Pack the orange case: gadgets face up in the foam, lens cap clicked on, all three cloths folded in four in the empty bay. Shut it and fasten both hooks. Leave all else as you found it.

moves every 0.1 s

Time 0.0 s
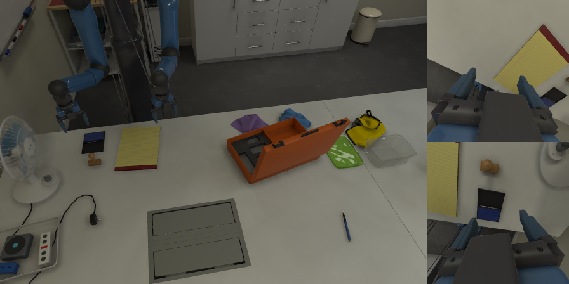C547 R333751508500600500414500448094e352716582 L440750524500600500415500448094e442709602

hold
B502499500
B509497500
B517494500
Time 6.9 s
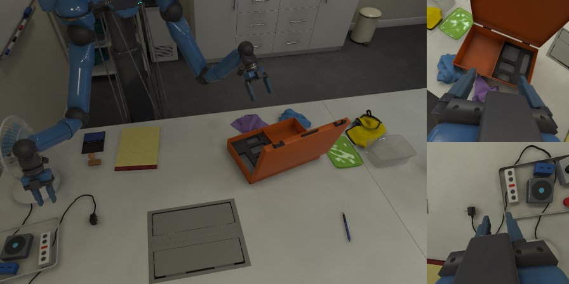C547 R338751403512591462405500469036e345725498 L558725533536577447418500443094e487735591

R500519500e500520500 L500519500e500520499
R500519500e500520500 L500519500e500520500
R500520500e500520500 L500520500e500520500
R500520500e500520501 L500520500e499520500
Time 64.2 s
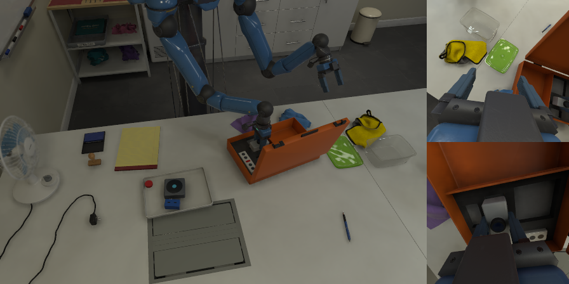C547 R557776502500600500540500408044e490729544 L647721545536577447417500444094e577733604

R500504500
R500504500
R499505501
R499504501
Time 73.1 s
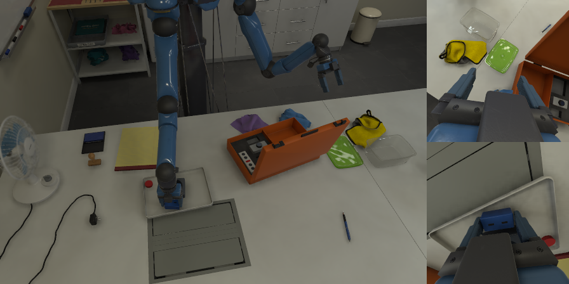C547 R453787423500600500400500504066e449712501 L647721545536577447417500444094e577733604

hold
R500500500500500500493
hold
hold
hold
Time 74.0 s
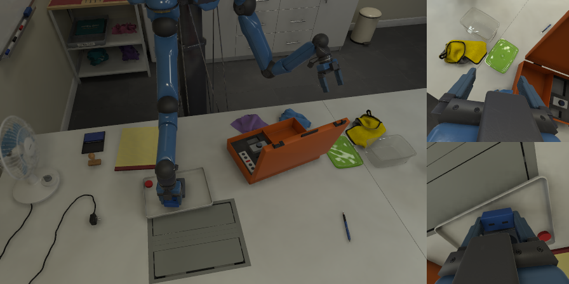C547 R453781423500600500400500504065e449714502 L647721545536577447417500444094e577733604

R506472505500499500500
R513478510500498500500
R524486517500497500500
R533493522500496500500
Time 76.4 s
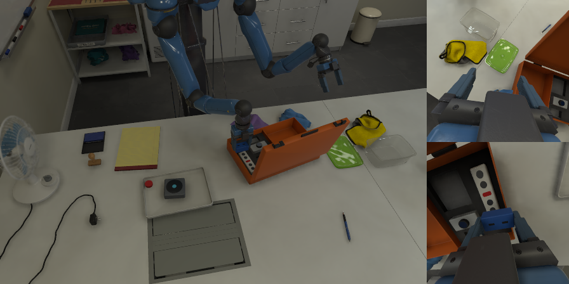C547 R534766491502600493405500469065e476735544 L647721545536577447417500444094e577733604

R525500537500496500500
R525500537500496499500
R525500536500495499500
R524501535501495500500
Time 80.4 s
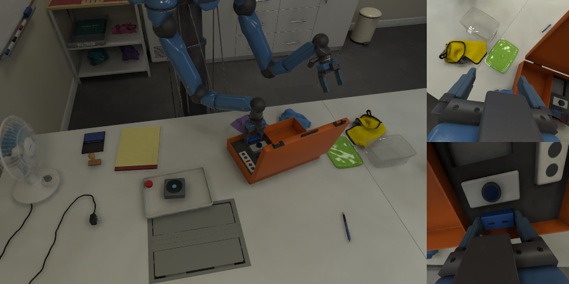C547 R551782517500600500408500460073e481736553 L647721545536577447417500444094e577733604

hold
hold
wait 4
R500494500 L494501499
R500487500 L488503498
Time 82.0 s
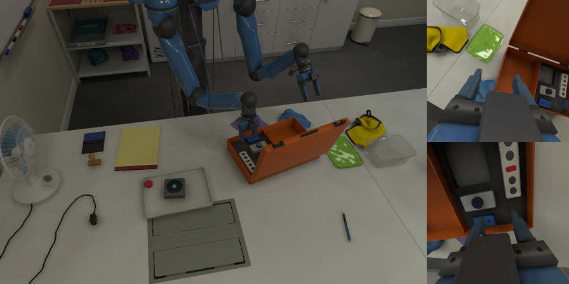C547 R541767503507600493409503459059e476737550 L619731536530580448415498448070e559740606

R473491465494500495500 L459515483502503503500
R474492465495500495493 L459515483502504503496
R475491466496500496500 L460514482502504503500
R476491469496499497493 L460513481502503503497
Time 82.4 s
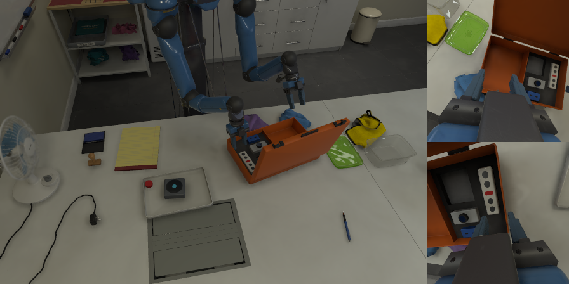C547 R529763487514598486409507458045e470738547 L601738528525582449412496452057e552742607

R477492472497499497500 L460512479503503504500
R479492474499499497493 L461509478504503504496
R480491475 L461508477503503504500
R480491475500500498493 L461509477503503503497
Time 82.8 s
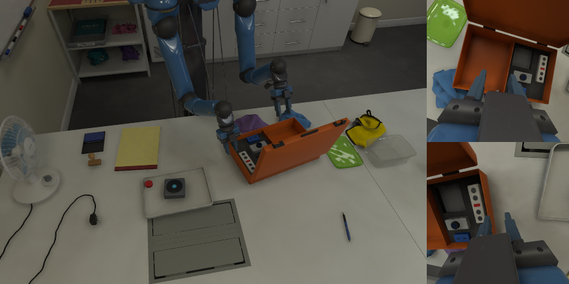C547 R519759475518597484410510457031e466738542 L583743519518586452411494455050e548742604

R480491475500499497500 L461509477503503503500
R480491476500499498493 L461508477503503504496
R480491476499499498500 L460508477503503504500
R480491476499499498493 L461508477503502504497
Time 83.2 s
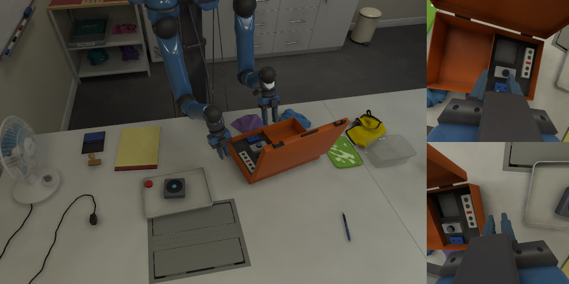C547 R511755464522596484411513456017e464736536 L566747508512589456409492459043e545740598

R480491476500499497500 L461508477504503504500
R481491476500499497497 L462508478503503503500
R484493480 L469507482502502503500
R489495486500500499497 L478504488502502502500
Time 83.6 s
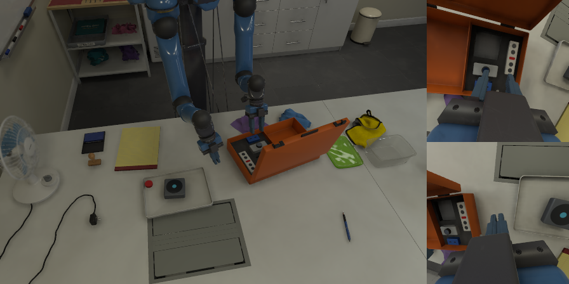C547 R502752454526595485413517454004e462733529 L550751498506592460408489461040e541738590

R495497494 L489501494501501501500
hold
hold
hold
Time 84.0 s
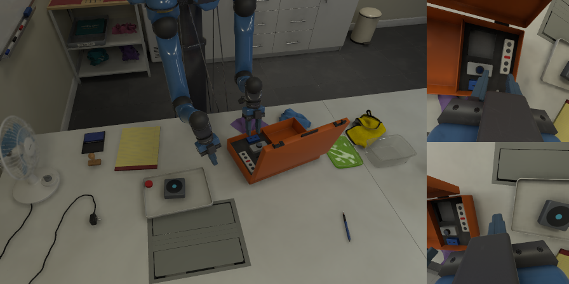C547 R501751452527595485413517454000e461732528 L547751497505592461408489462040e540737589

L500500500
B500500496
B500498484
B500496468
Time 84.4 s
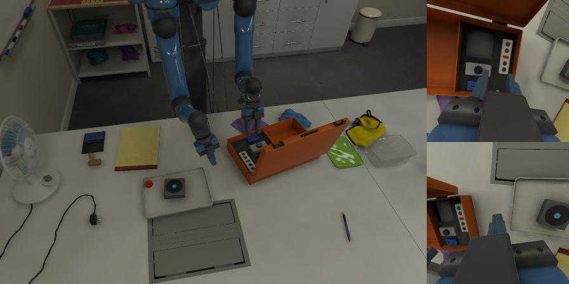C547 R498751452526595484412517456000e459732528 L544751495504592461407489464040e539737587

B501495453
R497500499 B501494442
B500493436
B500493436
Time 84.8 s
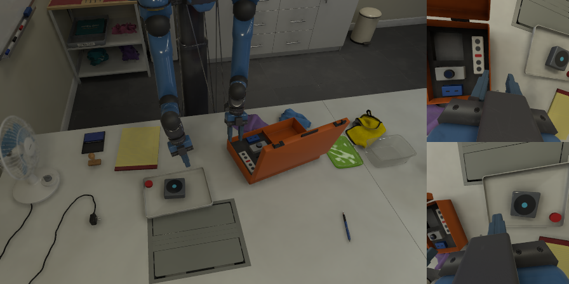C547 R467751450523595480406517472000e442732532 L521751485497592461403489480040e531737577

B500494440
B500495448
B500496460
B500498476
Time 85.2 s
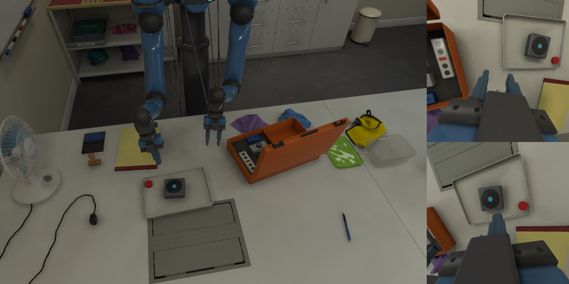C547 R438751453520595476402517487000e427732538 L496751479491592462401489496040e522737568

hold
hold
B500500500
R500503500e500503500 L500503500e500503500
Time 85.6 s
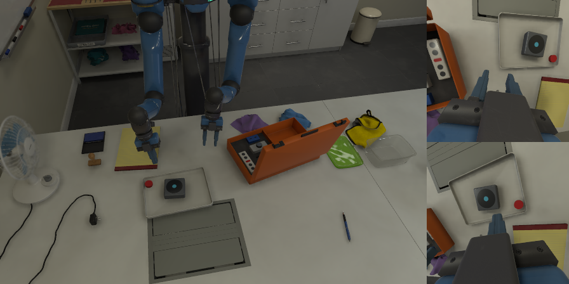C547 R436751454519595476402517489000e426732539 L495751479491592462401489498040e522737567

R499510500e500510500 L499510500e500510500
R499518500e500518500 L499518500e500517500
R500523500e500522501 L500523500e500521501
R500524500e500522502 L501525500e500522502
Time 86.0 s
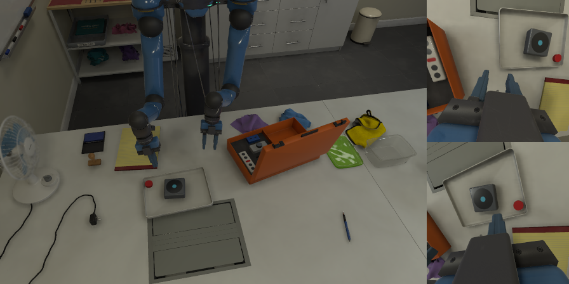C547 R435759454519595476402517489000e426739539 L494758479491592462401489498040e522744567

R500522500e500521501 L501523501e500521501
R500520501e500521500 L500520501e500520500
R500517501e500520499 L499516500e499519498
R500511500e500516497 L499511500e499516497
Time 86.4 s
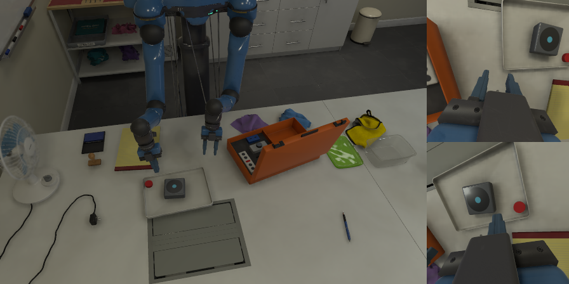C547 R435768454519595476402517489000e426749539 L494768479491592462401489498040e522753568

L500504500
hold
hold
hold
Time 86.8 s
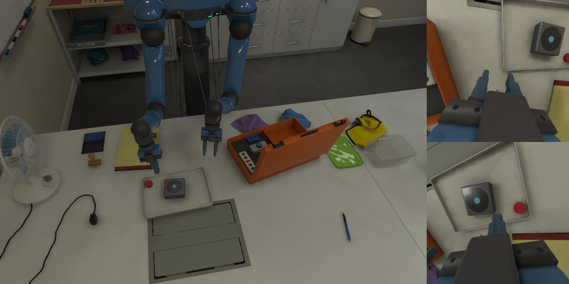C547 R436769454519595476402517489000e426750539 L494769479491592462401489498040e521755567

hold
R500502497 L496502492501500500500
R501504494 L490504482502500500500
R502506491 L485506473503500500500
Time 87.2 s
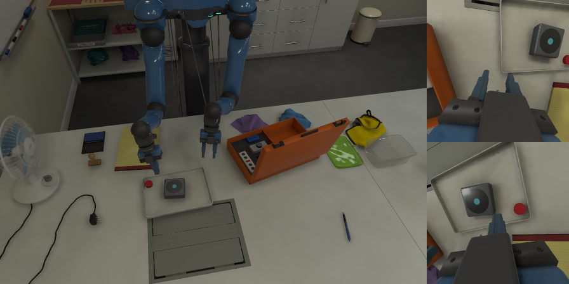C547 R436770453519595476402517489000e426750538 L492770475491593463401489498040e520753564

R502508489 L481508466503500500500
R502508487 L479509463504500500500
R502508487 L479509462504499501500
R502508488499499500500 L479508462503499501500
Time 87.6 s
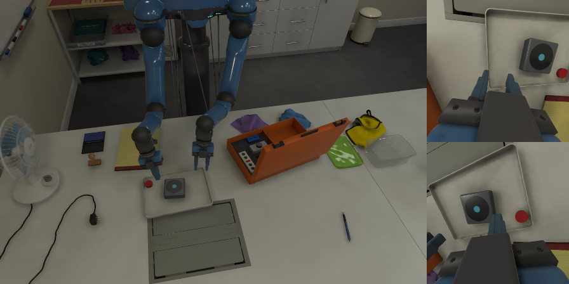C547 R437774447519595476402517489000e426748535 L484774459490595469401489496040e514743549

R502508488 L480508464503500500500
R502509490 L483509471503500500500
R502511494 L487510479
R502513498 L493512489500500501500
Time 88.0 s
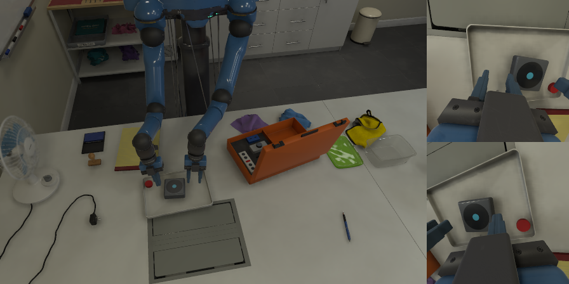C547 R437777443519595476402517488000e427747533 L477778447491596474401489495040e509730536

R502513500 L497514497
R502514500 L498515500
R502514501 L498514501
R502511500 L499511500
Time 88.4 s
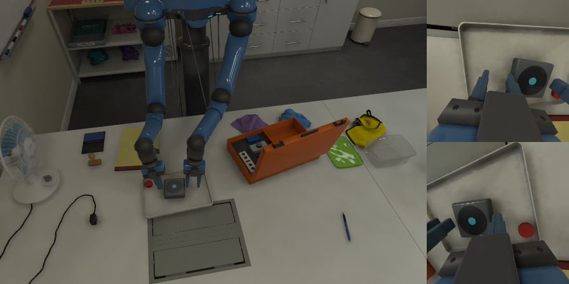C547 R438785443519595476402517488000e427748535 L475785445490596473401488496040e509729536

R501508500 L499508500
L499504500
hold
hold
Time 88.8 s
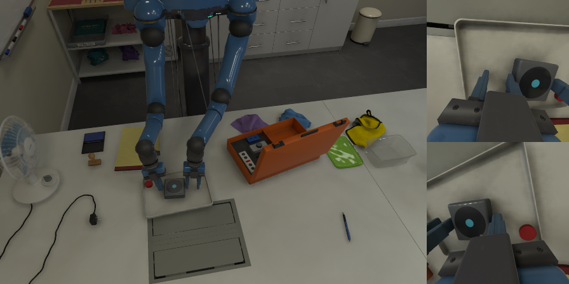C547 R439787443519595476402517488000e427748535 L475787445490596473401488496040e508729536

hold
R502500500 L499499500
R503500500 L497500500
R504500501 L496500500
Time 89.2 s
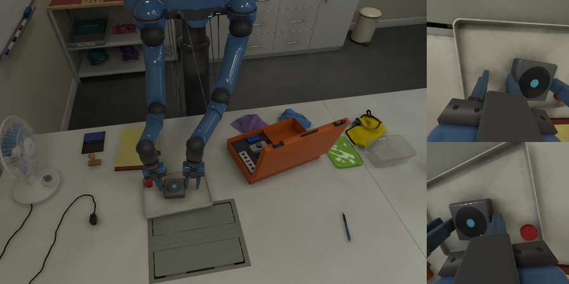C547 R440787443519595476402517488000e427748535 L474787445490596473401488496040e508728536

R503499501 L497499500
R503499500 L497499500
R504499500 L496499500
hold
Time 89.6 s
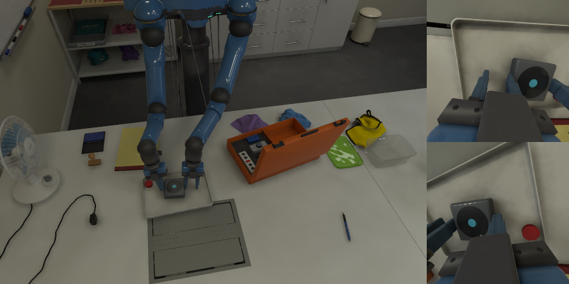C547 R440787443519595476402516488000e428748535 L473787445490596473401489495039e507728535

hold
hold
R504500501 L496499500
R505500501 L495499500
R506500501 L494500500
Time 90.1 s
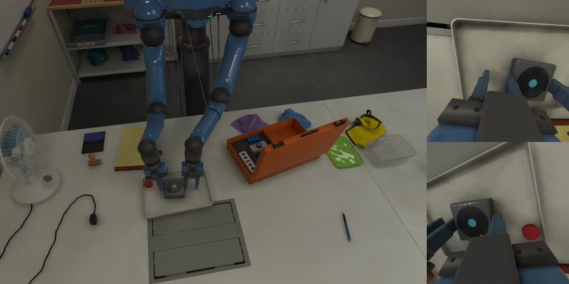C547 R440787443518595475402516489000e428748535 L473787445491596473401489495039e507727535

R507500501 L493500500
hold
hold
R506499501 L494499500
R506496501 L494496500
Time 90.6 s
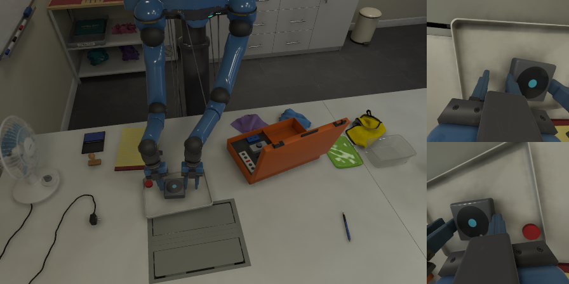C547 R441787443518595475402515489000e428748535 L473787445491596474401490495038e507727535

R506493500e501493500 L493492500e498492500
R506492500e501490500 L493491501e498489500
hold
hold
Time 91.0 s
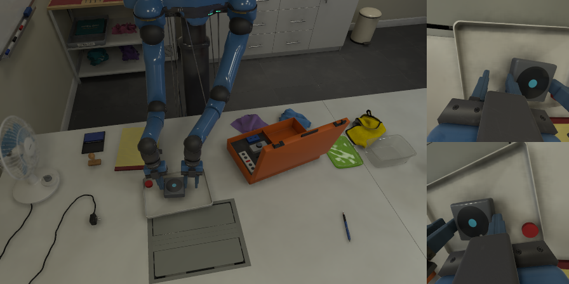C547 R441784443518595475402515489000e428745535 L473785445492596474401490495038e507724535

hold
hold
hold
hold
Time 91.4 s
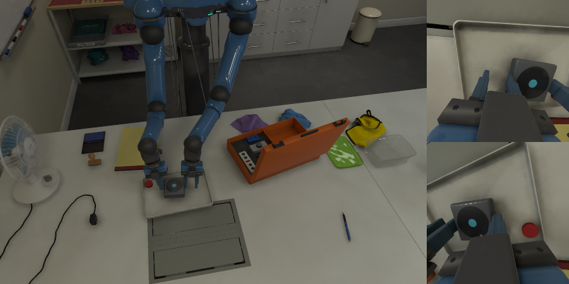C547 R441784443518595476402515489000e428746535 L473785445492596474401490495038e507724535

R506497501 L494496500
R506491501e501493500 L494490500e499492500
R506483501e501484500 L493482500e499483500
R506477501e501479499 L493475501e499479500
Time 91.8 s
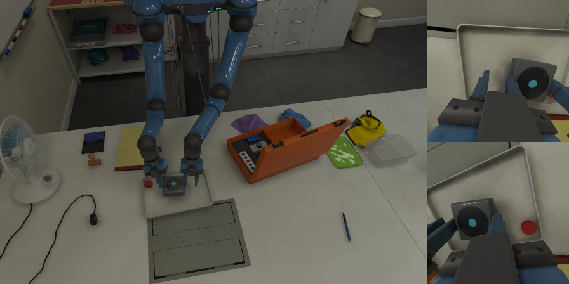C547 R441779443518595476402515489000e428742535 L473780445492596474401490495038e507721535

R506473501e501478499 L494472501e499479500
R506474501e501478499 L494473501e499479500
R506477501e501479500 L494476500e499479500
R506479501e501480500 L493478500e499479500
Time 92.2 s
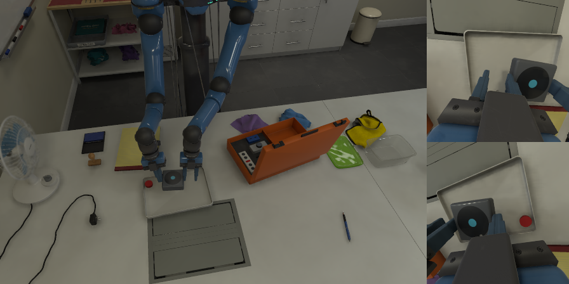C547 R441768443518595476402515489000e428733535 L473769445492596474401490495038e507711535

R506482500e501480500 L493481500e499479500
R506489500e501484501 L493487501e499483500
hold
hold
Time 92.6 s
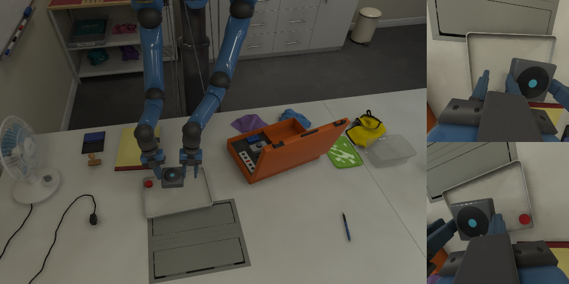C547 R441765443518595476402515489000e428726535 L473765445492596474401490495038e507705535

L494499500
hold
hold
hold
R512498503 L499497503
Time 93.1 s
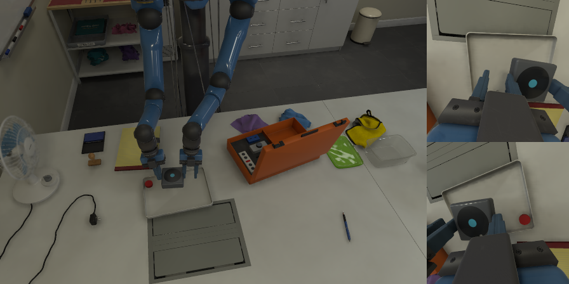C547 R441765443518595476402515489000e428726535 L473766445492596474401490495038e507705535

R519499505500498498500 L506498505500500502500
R523499506500497498500 L511498507500499502500
R525499506500497498500 L513498507499499502500
R528499507500497498500 L515498508499499502500
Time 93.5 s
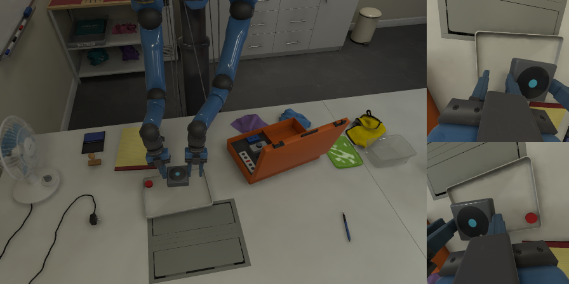C547 R447765445518595476402515487000e431727536 L480766448493596473401490493038e511711539

R530499508500497498500 L517497509500499502500
R532499509500497498500 L519498510500499502500
R533499509500497498500 L521498511500498502500
R535498510500496498500 L522498511499498502500
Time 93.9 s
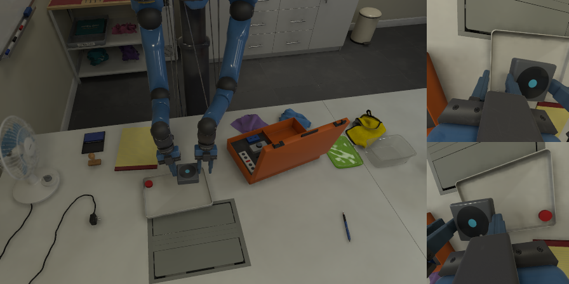C547 R458765448518595477402515484000e435728538 L491765452493596473401490489038e516718544

R537498510500496497500 L524498511499498502500
R539499511500496497500 L526498512500498502500
R540499512500496498500 L527498512500498502500
R540499512500496498500 L527499513499498502500
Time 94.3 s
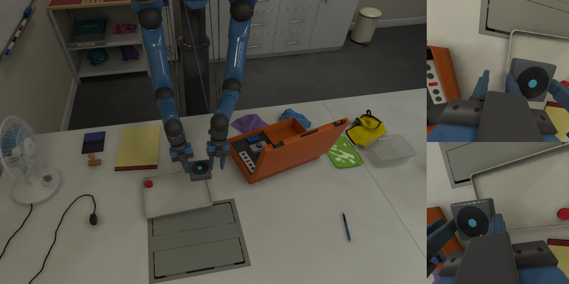C547 R472765452520595477403515480000e440728540 L504765457495596473402490485038e523724550

R541499512500496498500 L528499513499498502500
R543499512501496498500 L530498513500498502500
R544499512501496498500 L531498513500498502500
R544498513500496497500 L531498513499498502500
